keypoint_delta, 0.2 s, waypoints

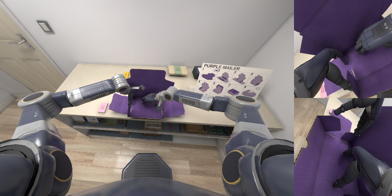R 23 639 395, -2 100 2, -88 -3 47, 96, tips 15 -13 122, 21 107 124, 4 108 125, -13 108 121, -28 105 102. L -109 558 390, -3 97 -23, -7 -23 -97, 96, tips 15 15 122, 21 -108 123, 4 -108 123, -12 -110 120, -28 -107 100. Base. Head 0 54. Camera 654, 0 81 59, 100 0 0

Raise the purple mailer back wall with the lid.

R499515501505497493505504493t502498499i500510495m498512496r500507496l500506496 L499512503500491491500502488t501500500i500499499m500502502r500500500l500499499 B500500500 E500499
